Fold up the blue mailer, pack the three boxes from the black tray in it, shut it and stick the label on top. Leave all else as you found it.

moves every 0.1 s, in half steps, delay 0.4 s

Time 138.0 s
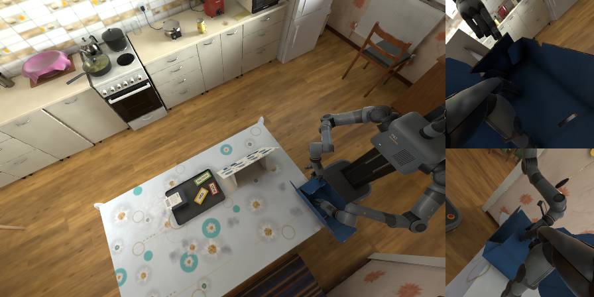C564 R631818352479597489553502415071t517487622i529606623m506544575r487540567e670800445 L646846303494600496553500415096t517513622i529394623m506393624r482393621e747801276

R460494566473496508500t501502501i500497501
R460502566475496509500t500507502i499492502m500500498r500500499e541514543
R462510567478498511500t500501500i500499500m500501500r500500501e540514535
R462518567485500511500i500501500m500500501r500500501e538510533 Lm500508503
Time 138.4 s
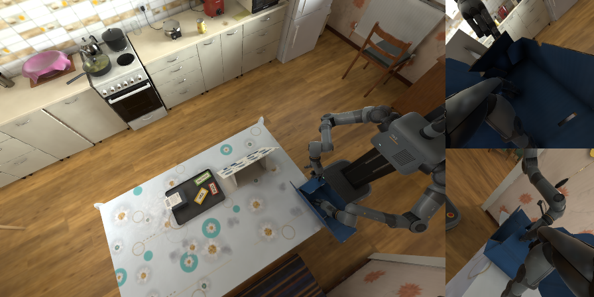C564 R629817355477596484554498416071t517487622i529607623m506544575r487540567e673800449 L646846303494600497553501415096t517513622i529394623m506392624r482393621e747801276

R467518566488502513500m500500501
R480510565491502511500
R492502557494502509500r500500499
R501496541
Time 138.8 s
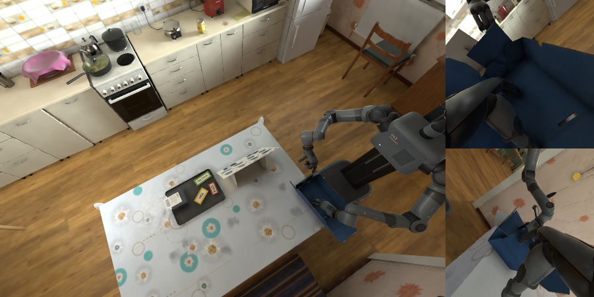C564 R623816367473590467557487419065t517491623i529601625m506544574r487540566e681803459 L646846303494600497553500415096t517513622i529394623m506393624r482393621e747801276

R504496523500500500500
R501500507
R500502500
hold
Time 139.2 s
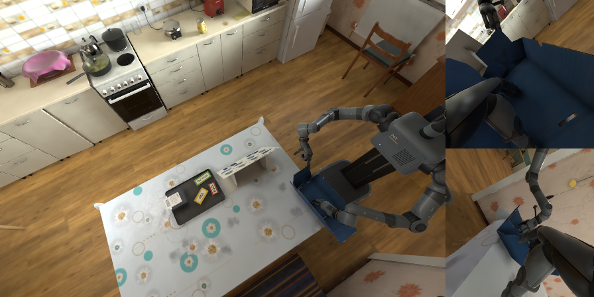C564 R617818383464584459557485419068t517489622i529604624m506544575r487540567e689804466 L646846303494600496553500415096t517513622i529394623m506393625r482393621e747801276

hold
R496502498 Lm500508502
Ri500501500m500500502r500500501
Rt500499500m500500516r500499510
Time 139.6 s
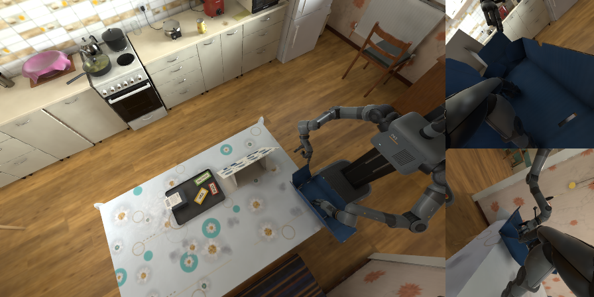C564 R618817386464584459557485419068t517489622i529604624m506544575r487540566e691803468 L646846303494600497553501415096t517513622i529394623m506393625r482393621e747801276

Ri500502499m500518538r500504532
Rt500499500i500503499m500551545r498535551
Rm500556532r495562542
Rm500540511r495559520
Rm500517500
Rm500510499r499514498
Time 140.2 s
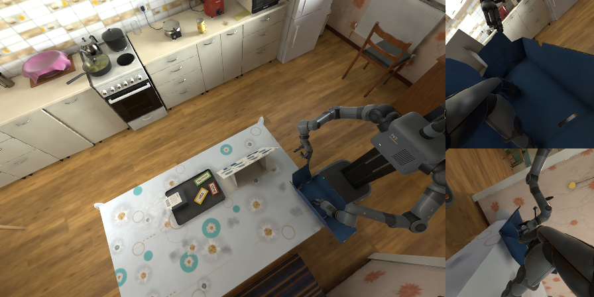C564 R618817386464584459557485419073t516488622i529603625m506551604r487540589e691803468 L646846303494600497553500415096t517513622i529394623m506393624r482393621e747801276

hold
hold
hold
Rm500501499
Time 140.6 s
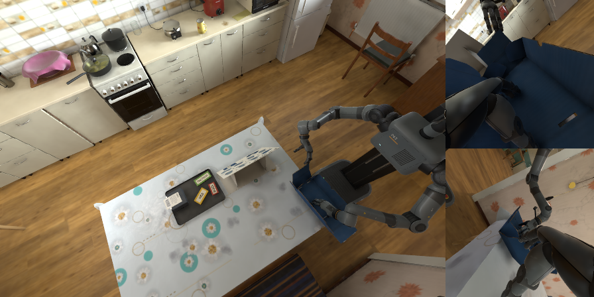C564 R618817386464584459557485419096t516487622i529606624m506602625r482603622e691803468 L646846303494600497553500415096t517513622i529394623m506393624r482393621e747801276

hold
hold
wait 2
L506518496
L508508497t499491502i499508502m500507502r500503500
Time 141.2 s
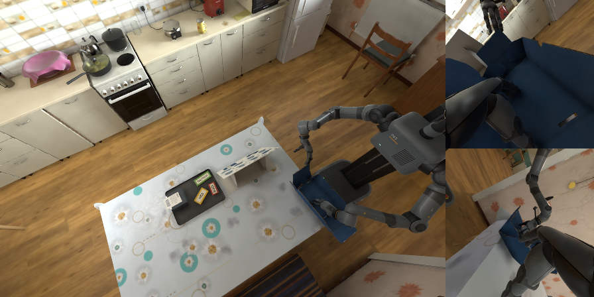C564 R618817386464584459557485419096t516487622i529606623m506607624r482607621e691803468 L646846303494600496553500415096t517513622i529394623m506393624r482393621e747801276

L509492495496498490500t499486502i499514502m500510501r501509500
R499498497 L508476490499494491500t500483501i498516501m500512500r501511500
R504490495501500498500 L510460485504488491500t500488500i499512500m500510499r501511500
R509482489503500497500 L515454480509482489500t500497500i500504500m500510499r501511500
R520474467507500494500 L519454475514476486500t500499500i500501500m500501500r501509500
R530468441509502493500 L520458471516474487500t500493500i500504500m500501500
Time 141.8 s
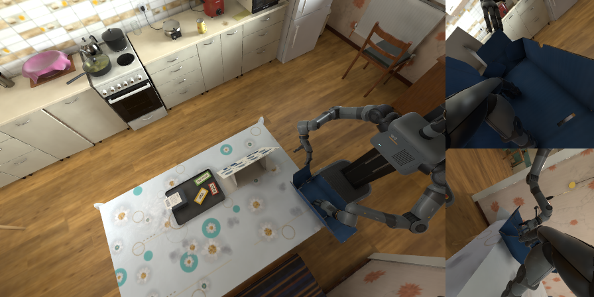C564 R618817386464584459557485419096t516487622i529606623m506607624r482607621e691803468 L647845302497600496554498416089t517505624i528402625m506397625r482397621e747801275

R540468421512502492500 L521458470516474487500t500498500i500502500m500502500r500501500
R547472411512502492500 L520458471516474487500t500499500m500505500r500501500
R548474407512502492500 L520460471516474487500m500505500
R549474406513500490500 L522458472516474487500t500497500i500502500m500499500
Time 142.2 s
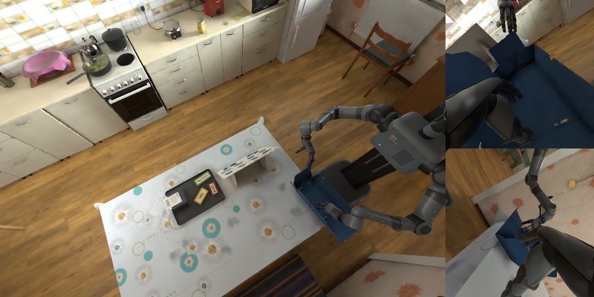C564 R621813381467586462557486419096t516487622i529606623m506607624r482607621e689802467 L651835298506600504566499425068t517495624i527412625m506408625r484412621e749798273

R549474406511500489500 L521460474516474487500t500491500i500504500m500500499
R548476407510502491500e458496429 L519466473513476488500t500501500i500499500m500502500
R547480411512502492500 L514474482510482491500
R541488415510500491500 L509482489507490494500
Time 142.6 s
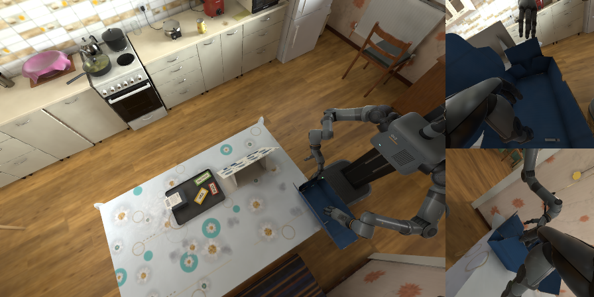C564 R631807362472592471554490417096t516487622i529606623m506607624r482607621e680800460 L655825292513598517580500439062t517492624i527414625m506412625r484413621e753797270

R523516432510500491500 L504492495503496497500
R501548449510502491500 L501498498
R485576464510502491500
R474592474510502491500
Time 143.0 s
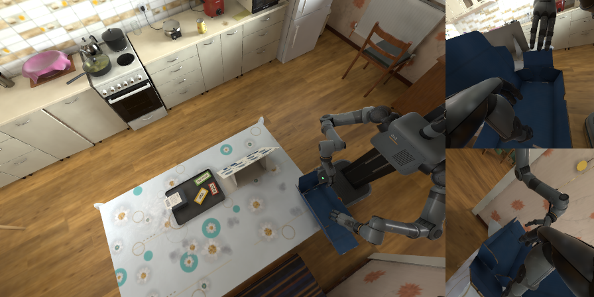C564 R640803345478595479553494415096t516487622i529606623m506607624r482607621e669798445 L659819288516595528588499452060t517490624i527415625m506413624r484413621e757795268

R470600477510502491500
R468602478510502491500
R470598479509500493500
R471592480509500493500
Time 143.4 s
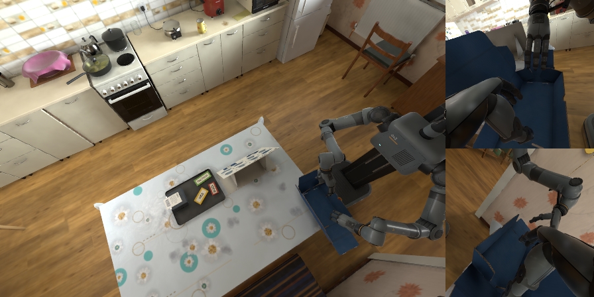C564 R641814332485598489552498414096t516487622i529606623m506607624r482607621e666798434 L659818287517594529589498453062t517492624i527414625m506414625r484413621e758795267

R479574487508502497500
R488554493504502500500
R494536498500500500500t501500500
R498524499
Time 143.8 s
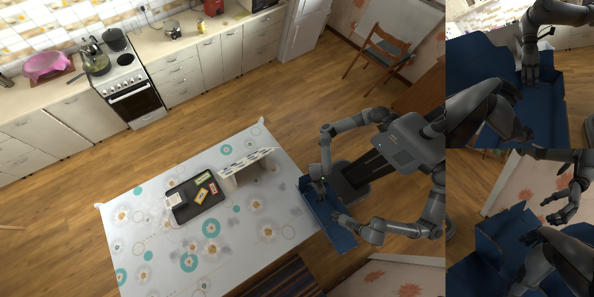C564 R635836327492600497551501414096t516487622i529606623m506607624r482607621e666799426 L659818287517594529588498453062t517492624i527414625m506414625r484413621e757795267

R499526502m500500501
R499526502
Rt500502501m500500502
hold
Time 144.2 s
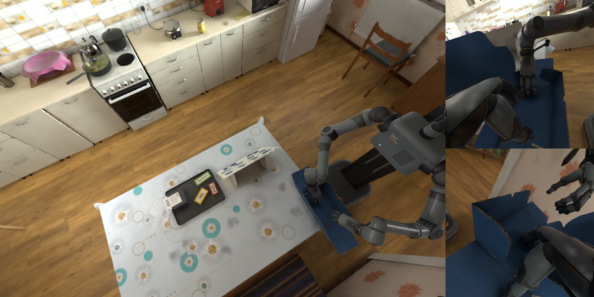C564 R632845326494600499551502414096t517486622i529606623m506607623r482607621e666799421 L660817287517594529588499453062t517492624i527414625m506414625r484413621e757795267

R499524502m500500503
Rt500503501
hold
hold
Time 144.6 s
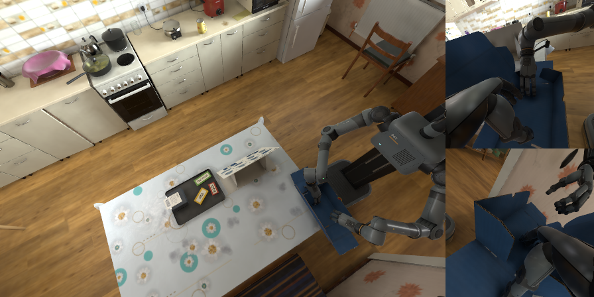C564 R632845326494600496551500414096t517486621i529606623m506607623r482607621e667800421 L660818287517594529588499453062t517492624i527414625m506414625r484413621e757795267

L495504496
L494504493
L494504493
hold
Rt499502501 L495504496
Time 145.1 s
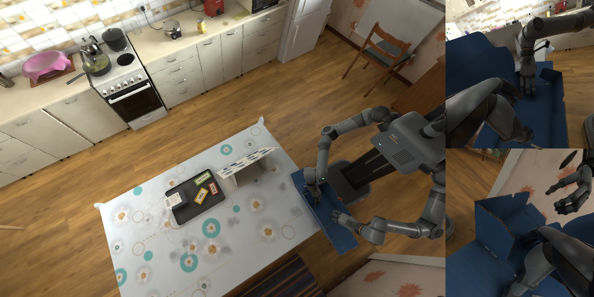C564 R632845326494600495551499414096t517487622i529606623m506607624r482607621e667800421 L660817288517594529588499453062t517492624i527414625m506414625r484413621e757795267

hold
hold
Rt499501500m500501501 L498506488500494500500
L503512477498488499500
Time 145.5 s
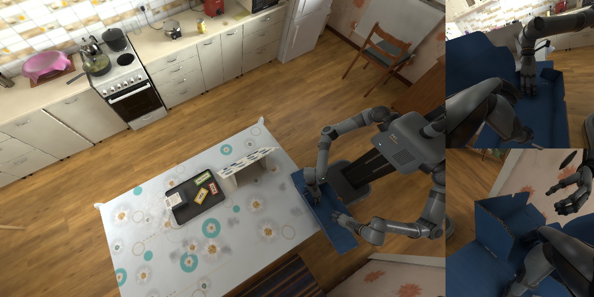C564 R632845326494600495551499414096t517487622i529606623m506607625r482607621e667800421 L659818287517594529588499453062t517492624i527414625m506414625r484413621e757795267

Rt500501500 L508522460494480500500
Rm500502502 L512528444489472500500
R500524500 L516532433487468499500
R500520500 L517534431487466499500
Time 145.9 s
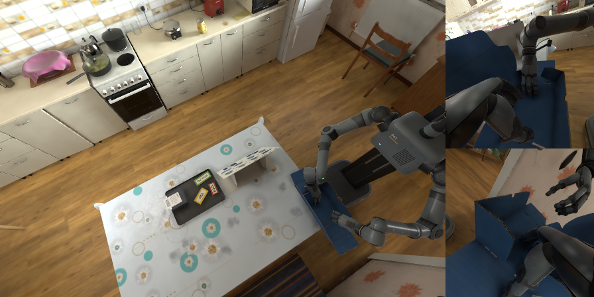C564 R632845326494600495551499414096t516488622i529606623m506607624r482607621e667800421 L659818286516594529590499456062t517492624i527414625m506414625r484413621e758795267

R502514501m500502501 L515536431487464499500
R504504502 L514534432487464499500
R507492503t501501500 L515534431487464501500
R511478505m500502500 L516532433487466501500
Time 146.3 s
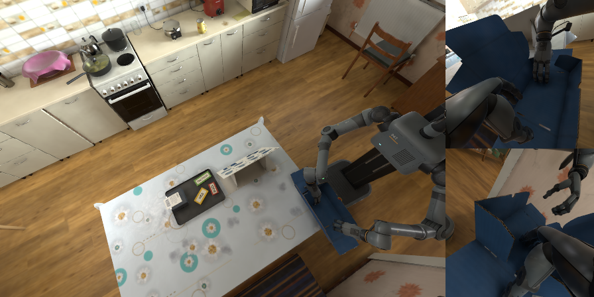C564 R632845326494600495551499414096t516488622i529606623m506607625r482607621e667800421 L662823276511596525596496473062t517492624i527414625m506414625r484413621e765796267

R510466506t501499500m500500499 L520532435487466501500
R512462507t500498500m500499499 L519532437487466501500
R512466507 L517534436486464498500
R510472506 L515534437486464498500
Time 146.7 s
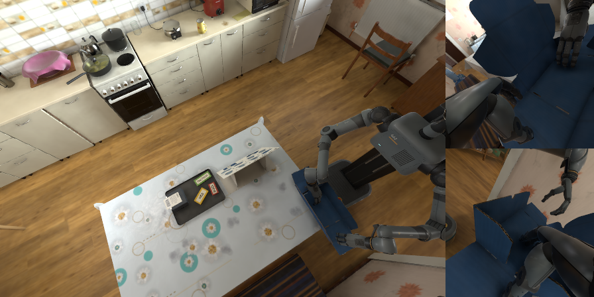C564 R633843326494600498551502414096t517489622i529606623m506608626r482607621e667800422 L666831258505598518600495504062t517492624i527414625m506414625r484413621e774797267

R505482504 L516534440487466499500
R502492501 L514532443487468499500
L514532456489476500500
L509534473493484501500
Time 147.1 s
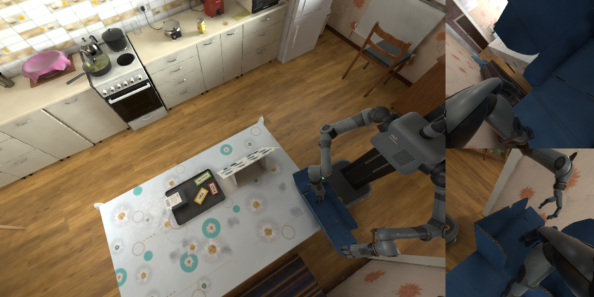C564 R636836327493600499551503414096t517487622i529606623m506608625r482607621e666799424 L669837246502599510596496527062t517492624i527414625m506414625r484413621e778798269

L502532490
L497528503
L494518515500498500500
L493510523
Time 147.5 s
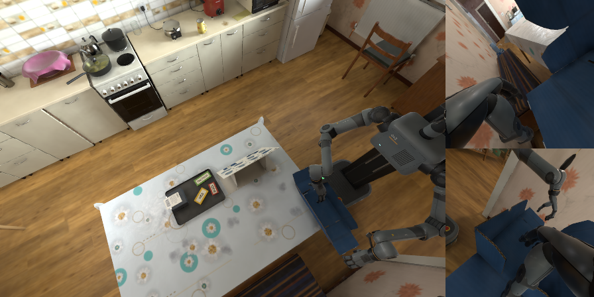C564 R636834328493600500551503414096t517487622i529606623m506607625r482607621e666799425 L672844234501600502588498548062t517492624i527414625m506414625r484413621e779801271

R500500500500502500500 L493506527
L494502530500498500500
R501500498500504500500 L494500532
R501500498500506500500 L494500532500496500500
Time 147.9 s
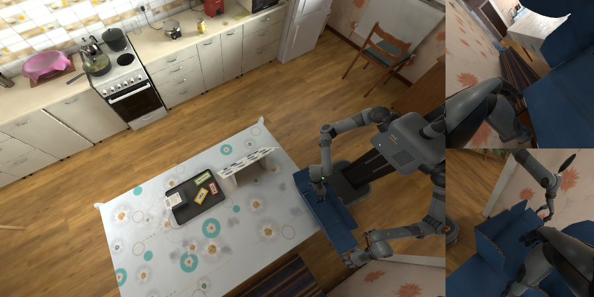C564 R636834328494600500551503414096t517487622i529606623m506607625r482607621e666799425 L671850233500600501586500552062t517492624i527414625m506414625r484413621e778803274

R501500498500508500500 L495500533
R499500497500508500500 L495500533500496500500
R499500497500506500500 L497500529
R499500497500506500500 L497500524500498500500
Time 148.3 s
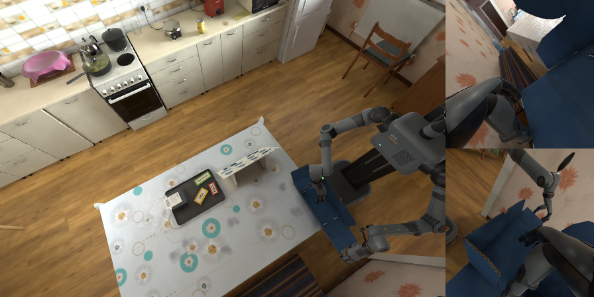C564 R636834327493600500549503413096t517487622i529606623m506607625r482607621e666799425 L670851240500600501585500553062t517492624i527414625m506414625r484413621e778806276

L499492513
R500500500500504500500 L504484502
L506474491
L507468488
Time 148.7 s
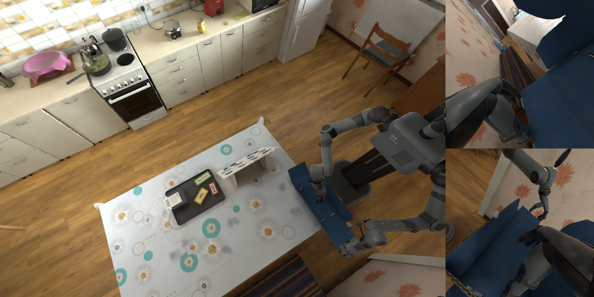C564 R636834327494600500544503410096t517487622i529606623m506607625r482607621e666799425 L669851246500600501583500555062t517492624i527414625m506414625r484413621e778808278

L505470489
L504482491
L502492496
L501496498
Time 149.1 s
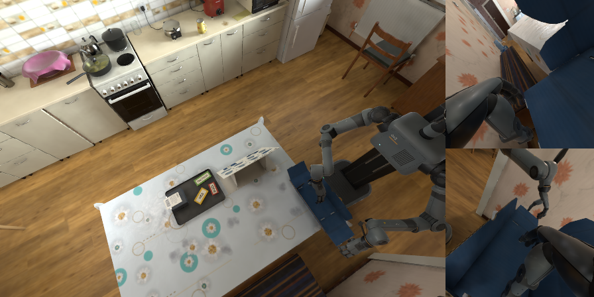C564 R636834327494600500542503409096t517487622i529606623m506607625r482607621e667800425 L670847247500600501583500555062t517492624i527414625m506414625r484413621e779808278

hold
hold
hold
hold
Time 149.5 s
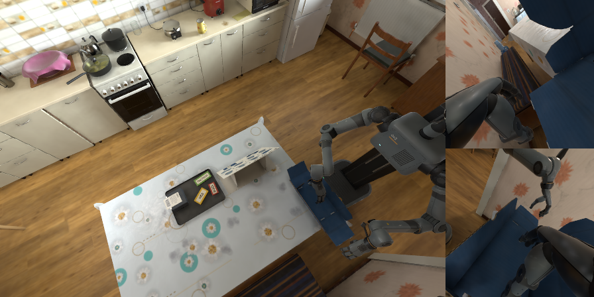C564 R636834327494600500542503409096t517487622i529606623m506607625r482607621e667800425 L671843245500600501583500555062t517492624i527414625m506414625r484413621e779806276

R500498500 L501498503
R502496501 L502498505
L503498503
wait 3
R498506499 L505498504504500502500
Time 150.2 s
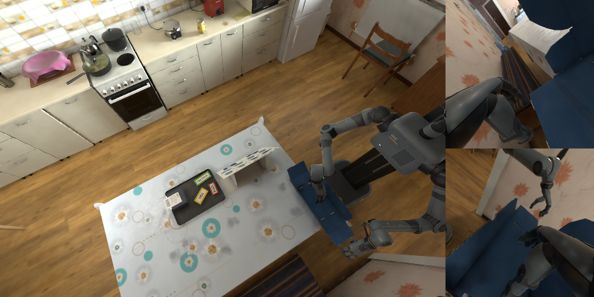C564 R636834327494600500542503409096t517487622i529606623m506607625r482607621e667800425 L671843246500600501583500555062t517492624i527414625m506414625r484413621e779806277

R494512498 L510496508509500504500
R491522494500498500500 L516494515518502509500
R486532492 L521490522526504515500
R486536492 L526488528532504517500
R488534493 L527488528532504517500
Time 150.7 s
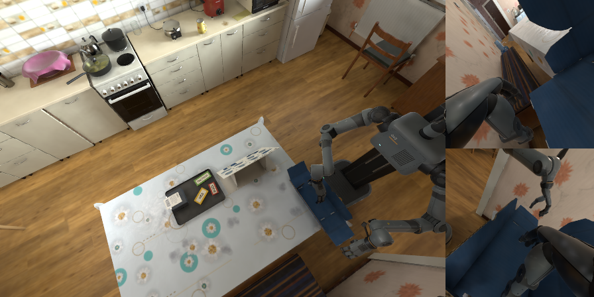C564 R636834327494600500542503409096t517487622i529606623m506607625r482607621e667800425 L671842246499600502583500555062t517492624i527414625m506414625r484413621e780806277

R493528497 L527490528532504517500
R496524498 L527490528532504517500
R498522499 L527490528534504518500
R499522502 L526490528534504518500
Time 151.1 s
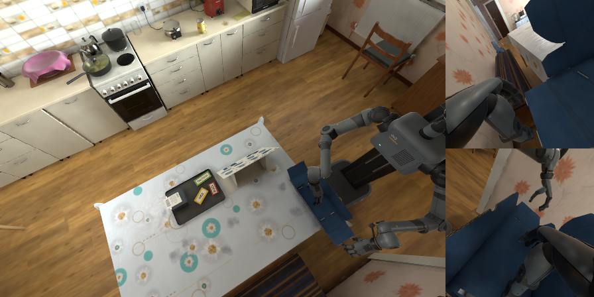C564 R633840325494600500542503409096t517487622i529606623m506607625r482607621e667800423 L675840251490598519584498553062t517492624i527414625m506414625r484413621e787807279

R497526503 L524492525532504517500
R497526501 L524494525532504517500
Rm500500501 L523496524533504515500
R497524501 L522496526534506516500
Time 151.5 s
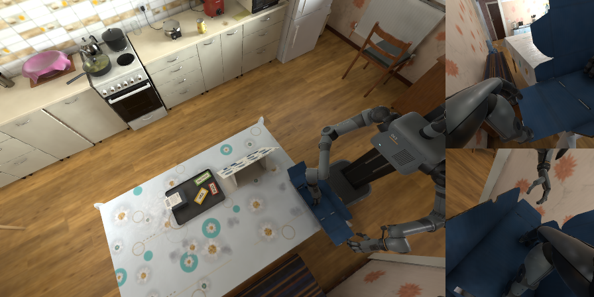C564 R632844325494600499543502410096t517487622i529606623m506607624r482607621e668800421 L681837258479588542586497550062t517492624i527414625m506414625r484413621e795807283

L522494526534506518500
L523494524532504517500
Rm500500502 L524496525533504515500
L522496526533504515500
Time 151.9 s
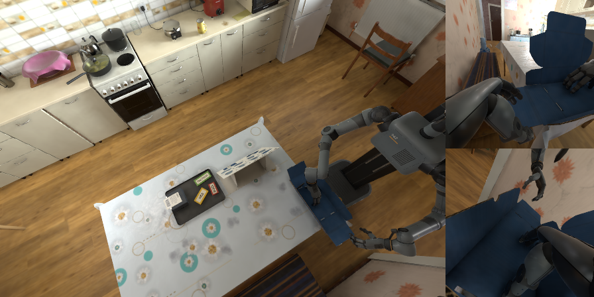C564 R632845325494600496543499410096t517487622i529606623m506607624r482607621e668801422 L687835265469572562588497547062t517492624i527414625m506414625r484413621e801809289

L521496528534504518500
L525498529532504517500
L531508534525504512500
Rm500501502 L538518545519504508500
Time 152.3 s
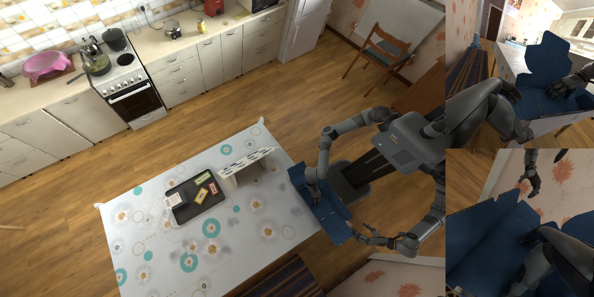C564 R632845325494600496543499410096t517487622i529606623m506607623r482607621e668801422 L692832272464550578590498543062t517492624i527414625m506414625r484413621e804811296

L530526560511502505500
L514530566
Rm500501502 L484524556500498500500
Rm500501502 L461516538501494498500
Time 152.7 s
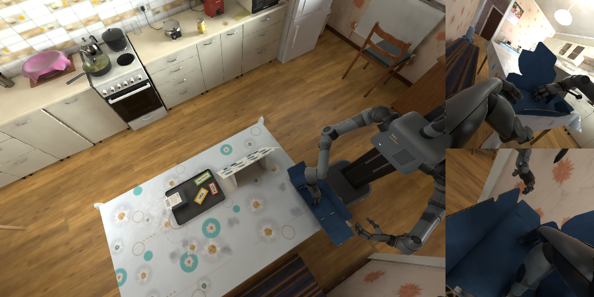C564 R632845325494600496543499410096t517487622i529606623m506607624r482607621e668801422 L698831279461527588591500541062t517492624i527414625m506414625r484413621e807814305

L446508511501488498500
L438506488500480500500
L434504486500476500500
L432504496500474500500
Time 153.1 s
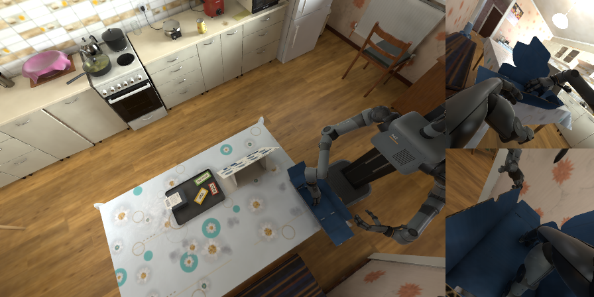C564 R632845325494600496543499410096t517487622i529606623m506607624r482607621e668801422 L702835293460522589591500541062t517492624i527414625m506414625r484413621e811814315

Rm500502501 L433502510500472500500
L436502524501472498500
L444502538501478498500e490508530
L453502548i500498500e498502510
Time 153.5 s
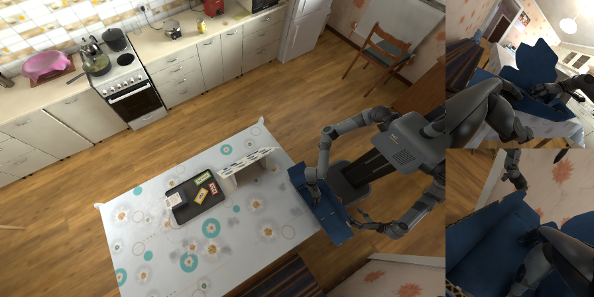C564 R632845325494600496543499410096t517487622i529606623m506607625r482607621e668801422 L691836293451522584586500550062t517492624i527414625m506414625r484413621e806817317

Rm500502501 L468502552500502500500e502500496
L482504549500510500500
L497504544500514500500
L506504539500514500500
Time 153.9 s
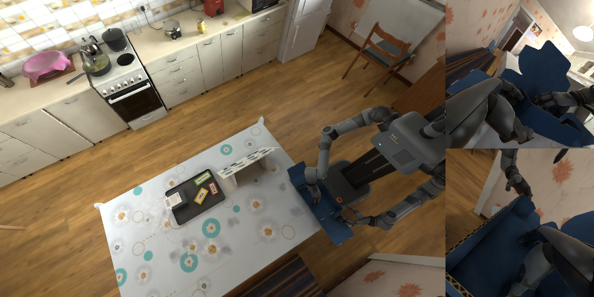C564 R632845325494600496543499410096t517487622i529606623m506607625r482607621e668801422 L677836297436522573575499566061t517492624i527415625m506414625r484413621e803820324

L510504534501512498500i500501500
L509502521501508498500
L499502497500500500500r500502500
L489504474500492500500
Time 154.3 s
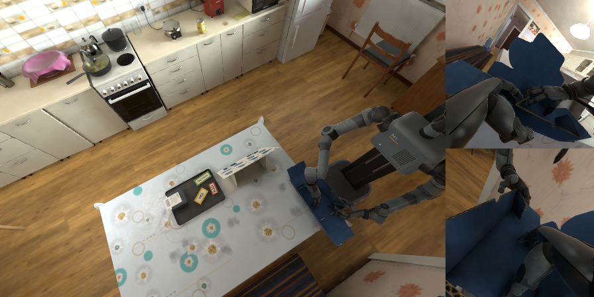C564 R632845325494600496543498410096t517487622i529606623m506607625r482607621e668801422 L672836308437522575576500565062t517493624i527413625m506414625r484413621e803820323

L484504455501486498500r500503499
Rm500502500 L482504443501484498500
L479502446500486500500
L479502455502490501500r500499500
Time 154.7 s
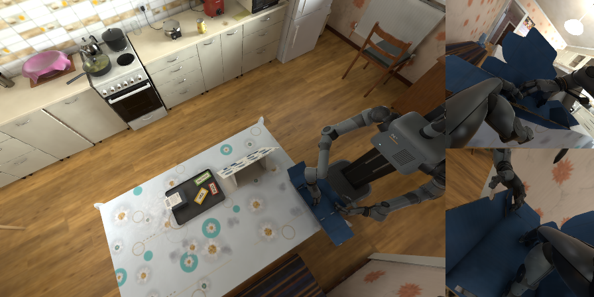C564 R632845325494600496543498410096t517487622i529606623m506607625r482607621e668801422 L674836314442522578580500560062t517493624i527414625m506414625r484412621e805819323

L485502464500492500500
L493504469501492498500
Rm500501502 L510502476
L523502481500498500500
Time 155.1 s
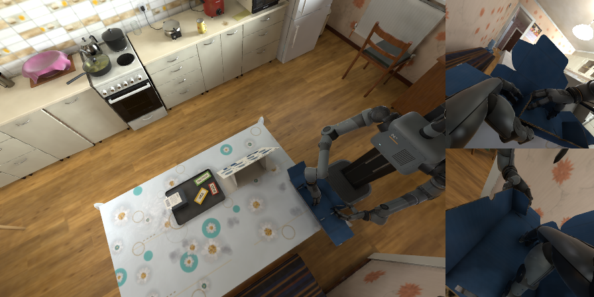C564 R632845325494600496543499410096t517487622i529606623m506607624r482607621e668801422 L671836303434523572574500567062t517493624i527414625m506414625r484415620e801820323

L531500478
L530500473
L522500472
L512500477
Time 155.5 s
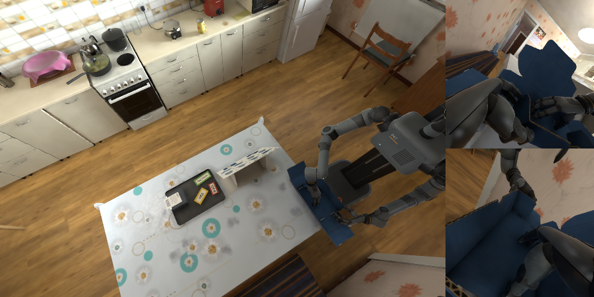C564 R632845325494600496543499410096t517487622i529606623m506608624r482607621e668801422 L670836297431522569570499571063t517494624i527414625m506414625r484414620e800821322

hold
hold
hold
Rm500501501
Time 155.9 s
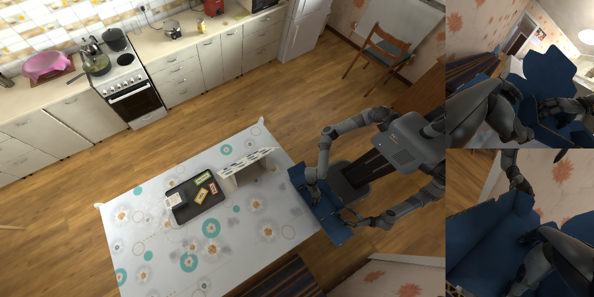C564 R632845325494600496543499410096t517487622i529606623m506607625r482607621e668801422 L677836292431522568570500571063t517493624i527414625m506414625r484414620e805818320

hold
L494506493
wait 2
L497504497
hold
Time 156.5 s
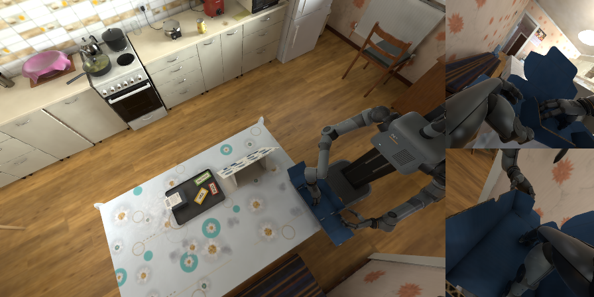C564 R632845325494600496543499410096t517487622i529606623m506607625r482607621e668801422 L677835291431522569570500571063t517493624i527414625m506414625r484414620e806818319

hold
L489502485
L479502468
L462500444500504500500
L448498425
L440498413501504498500
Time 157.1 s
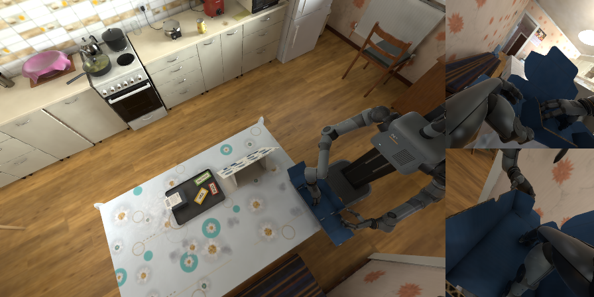C564 R632845325494600496543499410096t517487622i529606623m506607624r482607621e668801422 L677836290431522569570500571063t517493624i527414625m506414625r484414620e805818319

L436500414
L429500415
L424502422500500500500
L420504425
